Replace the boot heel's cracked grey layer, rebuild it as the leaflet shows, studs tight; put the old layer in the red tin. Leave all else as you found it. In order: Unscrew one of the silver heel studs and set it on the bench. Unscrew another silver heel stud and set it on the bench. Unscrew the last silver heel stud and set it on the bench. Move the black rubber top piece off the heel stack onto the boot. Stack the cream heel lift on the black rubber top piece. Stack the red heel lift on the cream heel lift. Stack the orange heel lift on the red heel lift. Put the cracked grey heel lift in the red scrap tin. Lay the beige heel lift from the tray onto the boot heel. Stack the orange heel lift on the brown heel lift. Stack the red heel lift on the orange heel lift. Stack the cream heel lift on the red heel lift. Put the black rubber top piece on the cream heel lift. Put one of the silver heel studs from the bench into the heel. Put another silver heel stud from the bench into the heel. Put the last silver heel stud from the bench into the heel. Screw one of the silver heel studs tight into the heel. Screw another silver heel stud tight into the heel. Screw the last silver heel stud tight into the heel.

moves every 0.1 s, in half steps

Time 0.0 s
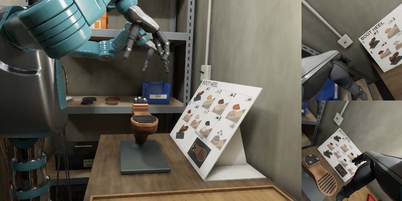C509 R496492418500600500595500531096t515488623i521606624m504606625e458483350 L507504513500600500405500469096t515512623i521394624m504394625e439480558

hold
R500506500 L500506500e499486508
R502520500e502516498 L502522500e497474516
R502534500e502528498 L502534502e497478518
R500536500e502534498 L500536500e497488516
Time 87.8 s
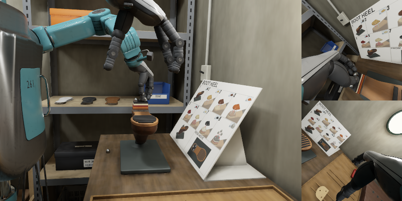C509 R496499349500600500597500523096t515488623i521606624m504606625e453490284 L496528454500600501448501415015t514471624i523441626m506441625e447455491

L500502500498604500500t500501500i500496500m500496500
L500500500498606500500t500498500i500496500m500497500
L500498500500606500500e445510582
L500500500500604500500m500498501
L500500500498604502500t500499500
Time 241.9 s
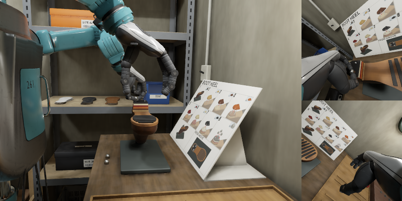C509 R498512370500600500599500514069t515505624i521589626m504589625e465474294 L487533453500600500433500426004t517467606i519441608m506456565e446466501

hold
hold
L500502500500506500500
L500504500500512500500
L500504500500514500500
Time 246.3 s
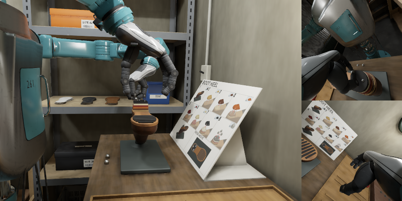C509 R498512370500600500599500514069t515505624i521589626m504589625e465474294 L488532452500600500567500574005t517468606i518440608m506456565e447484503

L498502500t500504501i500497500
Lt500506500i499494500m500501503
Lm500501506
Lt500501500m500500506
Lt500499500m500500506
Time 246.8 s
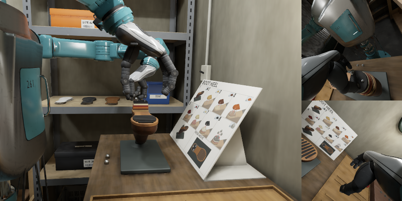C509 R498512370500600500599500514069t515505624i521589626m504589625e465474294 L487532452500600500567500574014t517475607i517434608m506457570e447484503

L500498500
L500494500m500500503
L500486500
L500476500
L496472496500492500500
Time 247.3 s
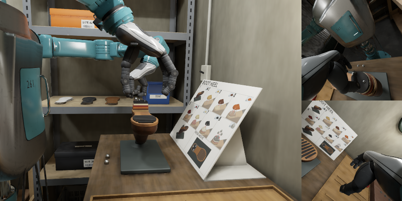C509 R498512370500600500599500514069t515505624i521589626m504589625e465474294 L487529452500600500567500574013t517474607i517433608m506456574e447483503

L485476485500470500500
L474486476500448500500e463488550
L466496468500434500500e454488559
L462506464498428500500e452492557
L462516464498426500500e449492553
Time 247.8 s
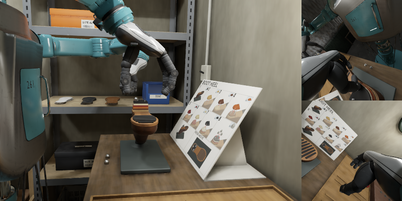C509 R498512370500600500599500514069t515505624i521589626m504589625e465475294 L482526446500600501534499594013t517473607i517433608m506456574e438480515

L462522466500424500500e455486543
L464526466500424500500e462480533
L466530470498426498500e469478524
L470534474498430498500e483478511
L472538476498434500500e496504504
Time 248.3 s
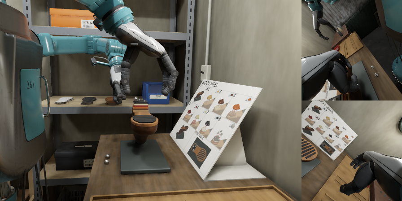C509 R498512370500600500599500514069t515505624i521589626m504589625e465475294 L472534437500600502461499592013t517473607i517433608m506456574e430475522

L475540478498432500500e508532497
L477546479498428500500
L483548481498426498500
L487550483500424498500
L491550487500424498500
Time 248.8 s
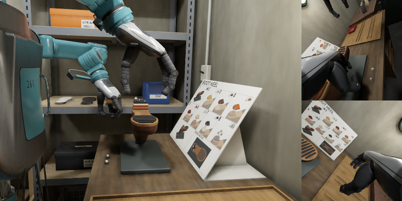C509 R498512370500600500599500514069t515505624i521589626m504589625e465474294 L466546432499600500413499550013t517473607i517433608m506456574e436487517

L491552491500424498500e548566437
L492554493500424500500e546562429
L496554494500426500500e539556423
L498552498502432500500e528556430
L498546500502442500500e514556441
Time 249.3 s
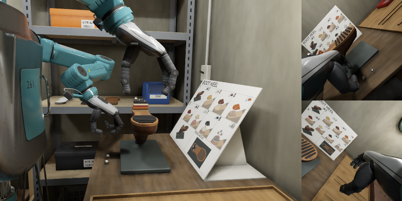C509 R498512370500600500599500514069t515505624i521589626m504589625e465474294 L464560430500600499401500485013t517473607i517433608m506456574e446504499

L498538500502462500500e506542462
L500530500502482500500
L500524500
L500516500
L500508500
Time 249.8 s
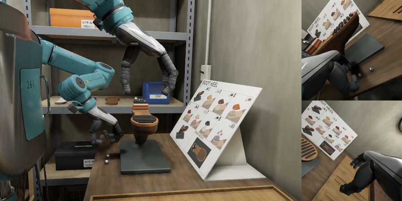C509 R498512370500600500599500514069t515505624i521589626m504589625e465475294 L464568430500600500406500467013t517473607i517433608m506456574e447511494

hold
hold
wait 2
L502502502500502500500
L506506504500506498500
L506516504500512498500
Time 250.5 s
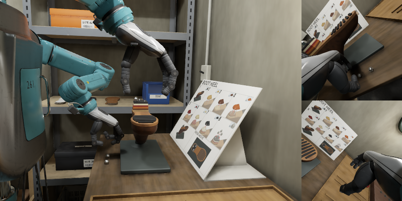C509 R498512370500600500599500514069t515505624i521589626m504589625e465475294 L465569430500600500404500470013t517473607i517433608m506456574e446510495

L504524502500518500500
L502530500500522500500
L502532500500524500500
L500528502498516500500
L500524502498508500500e496500504
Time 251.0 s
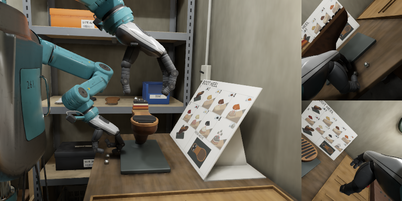C509 R498512370500600500599500514069t515505624i521589626m504589625e465475294 L465576431500600500401500486013t517473607i517433608m506456574e444511498

L500522500
L500518498500500500500
L500516500
L502514502
Li500497501
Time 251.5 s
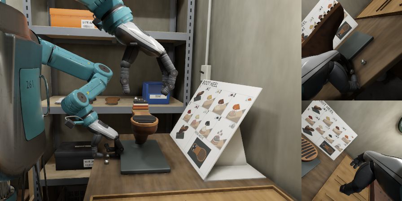C509 R497512370500600500599500514069t515505624i521589626m504589625e465474294 L465580430501600500401501488012t517473607i518436607m506456574e444512498

L504508502t500495500i500504501
hold
Lt500495500i500504501
Lt500497500i500504501
Lt500501499i500501499
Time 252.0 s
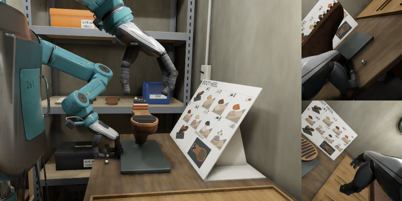C509 R498512370500600500599500514069t515505624i521589626m504589625e465475294 L465580430501600500401501488005t517469607i518440608m506456574e444512498

Lt500499498i500502498m500500498
Lm500500497
Lt501496499i501503499m500500497
Lm500500497
Lm500500497
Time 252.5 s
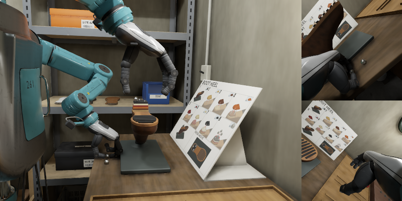C509 R498512370500600500599500514069t515505624i521589626m504589625e465474294 L465580430501600500401501487004t518468606i519441607m506456570e444512498

Lt500498499i500503499m500500497
Lm500500497
hold
L502500502m500500497
L502496502
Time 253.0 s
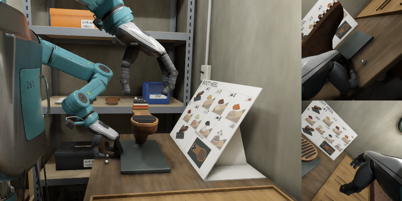C509 R498512370500600500599500514069t515505624i521589626m504589625e465475294 L465580430500600500401500488004t518468606i518440607m506456566e444512498

L502490500
L500482500
L500478500
L500478500500502500500
L500474500500504500500
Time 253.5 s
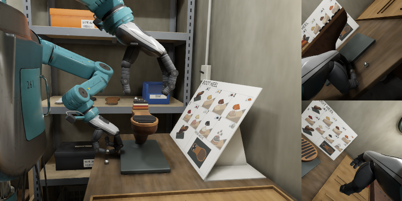C509 R498512370500600500599500514069t515505624i521589626m504589625e465474294 L465575430500600500401500488004t518468606i518440608m506456565e444510499

L500466500500508500500
L502454502500510500500e507462514
L504442504500514502500e507448516
L508430505500516502500
L510420507500520500500
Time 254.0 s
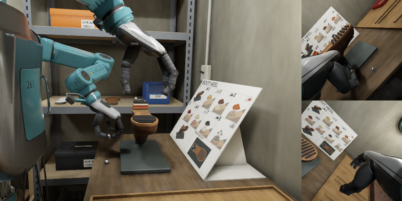C509 R498512370500600500599500514069t515505624i521589626m504589625e465474294 L466560431500600500400500500004t518468606i518440608m506456565e445500503

L517414513500522500500
L525408518500524500500e479422543
L534408526500524500500t499500499i501504498m500499500e469422546
L542414531500524500500e461432547
L551424539500524500500
